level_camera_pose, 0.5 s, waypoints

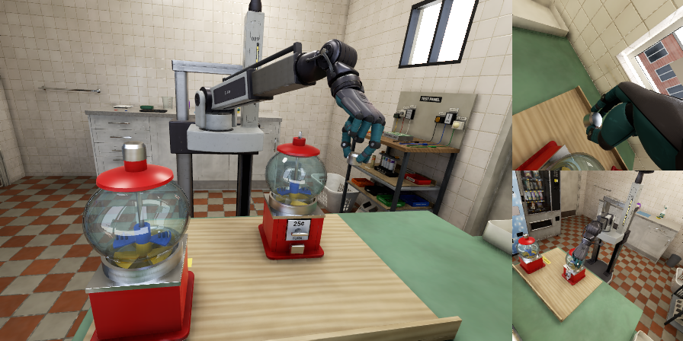R 225 126 523, -14 99 -8, 50 0 -87, 24, tips 15 28 122, 24 67 123, 6 67 123, -8 28 64, -17 31 56. Base. Camera 401, 2 32 95, 100 -6 0
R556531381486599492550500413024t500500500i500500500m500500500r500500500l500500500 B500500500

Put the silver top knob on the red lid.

R535512392489599488577501436009t501516495i499492499m501491497r500500499l501500501
